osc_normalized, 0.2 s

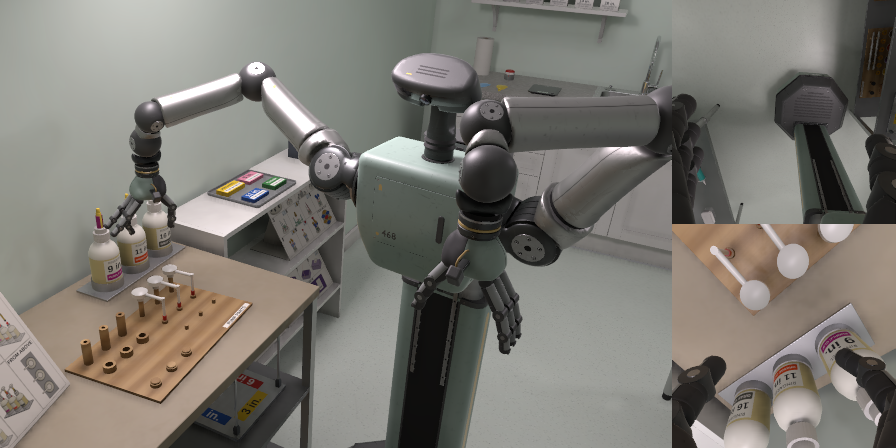R 243 -713 206, 3 -2 -100, 93 -37 4, 87, tips 0 -56 145, 23 100 132, 0 48 146, -23 103 129. L 425 233 420, 0 0 -100, 0 -100 0, 126, tips 0 76 145, 23 -74 147, 0 -74 147, -23 -74 147. Base. Camera 1174 481 940, -75 -49 -44, -56 82 5

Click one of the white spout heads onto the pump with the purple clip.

[0.204, 0.145, -0.163, -0.003, -0.009, 0.066, -0.09, 0.000, 0.030, 0.001, 0.000, 0.000, 0.000, 0.000, -0.047, 0.000, 0.000, 0.000, 0.000, 0.000, 0.000, 0.000, 0.000, 0.000, 0.000, -1.00, 0.000, 0.000, 0.000, 0.000, 0.000, 0.000, 0.000, 0.000, 0.000, 0.000, 0.000, 0.000, 0.000, 0.000, 0.000]
